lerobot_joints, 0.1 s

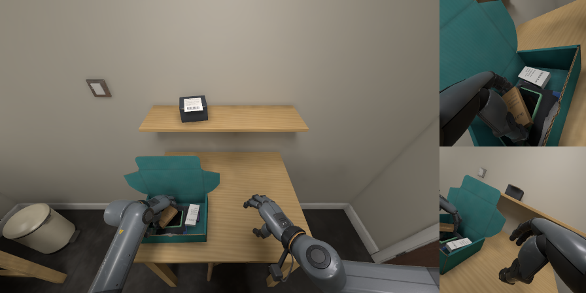R joints 21 86 -82 140 -51 -43 125, 376 -107 992, 34 35 -87, 88 21 43, 62, tips 17 7 123, 27 86 125, 6 86 125, -16 87 121. L joints -15 13 -9 119 25 -67 -23, 447 220 855, 0 -1 -100, -86 51 -1, 80, tips 16 1 124, 28 -96 126, 6 -96 124, -17 -91 121. Torso joints 760. Base. Head 0 42. Camera 134 0 1521, 74 0 -67, 0 -100 0
{"right_j1.pos": 21.1, "right_j2.pos": 85.7, "right_j3.pos": -81.8, "right_j4.pos": 139.5, "right_j5.pos": -51.1, "right_j6.pos": -43.3, "right_j7.pos": 125.3, "right_grip.pos": 65, "right_thumb_x.pos": 16.6, "right_thumb_y.pos": 7.2, "right_thumb_z.pos": 123.4, "right_index_x.pos": 27.1, "right_index_y.pos": 85.9, "right_index_z.pos": 124.6, "right_middle_x.pos": 5.6, "right_middle_y.pos": 86.0, "right_middle_z.pos": 124.5, "right_ring_x.pos": -16.2, "right_ring_y.pos": 86.7, "right_ring_z.pos": 121.2, "left_j1.pos": -15.5, "left_j2.pos": 12.8, "left_j3.pos": -8.7, "left_j4.pos": 118.8, "left_j5.pos": 24.8, "left_j6.pos": -66.9, "left_j7.pos": -22.6, "left_grip.pos": 84, "left_thumb_x.pos": 16.3, "left_thumb_y.pos": 1.2, "left_thumb_z.pos": 123.6, "left_index_x.pos": 28.0, "left_index_y.pos": -95.9, "left_index_z.pos": 125.6, "left_middle_x.pos": 5.6, "left_middle_y.pos": -95.6, "left_middle_z.pos": 124.4, "left_ring_x.pos": -16.6, "left_ring_y.pos": -91.4, "left_ring_z.pos": 120.7, "t1.pos": 759.6, "forward.pos": 0.0, "left.pos": 0.0, "turn_left.pos": 0.0, "pan.pos": 0.0, "tilt.pos": 42.0}

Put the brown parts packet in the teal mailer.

{"right_j1.pos": 21.1, "right_j2.pos": 85.7, "right_j3.pos": -81.8, "right_j4.pos": 139.6, "right_j5.pos": -51.1, "right_j6.pos": -43.4, "right_j7.pos": 125.3, "right_grip.pos": 65, "right_thumb_x.pos": 16.7, "right_thumb_y.pos": 7.1, "right_thumb_z.pos": 123.4, "right_index_x.pos": 27.1, "right_index_y.pos": 85.9, "right_index_z.pos": 124.6, "right_middle_x.pos": 5.6, "right_middle_y.pos": 86.7, "right_middle_z.pos": 124.5, "right_ring_x.pos": -16.2, "right_ring_y.pos": 86.5, "right_ring_z.pos": 121.2, "left_j1.pos": -15.6, "left_j2.pos": 12.8, "left_j3.pos": -8.8, "left_j4.pos": 118.0, "left_j5.pos": 24.8, "left_j6.pos": -65.9, "left_j7.pos": -23.0, "left_grip.pos": 68, "left_thumb_x.pos": 16.6, "left_thumb_y.pos": -8.5, "left_thumb_z.pos": 124.4, "left_index_x.pos": 28.1, "left_index_y.pos": -93.8, "left_index_z.pos": 126.0, "left_middle_x.pos": 5.6, "left_middle_y.pos": -87.7, "left_middle_z.pos": 124.3, "left_ring_x.pos": -16.7, "left_ring_y.pos": -92.0, "left_ring_z.pos": 120.7, "t1.pos": 759.6, "forward.pos": 0.0, "left.pos": 0.0, "turn_left.pos": 0.0, "pan.pos": -0.1, "tilt.pos": 42.0}
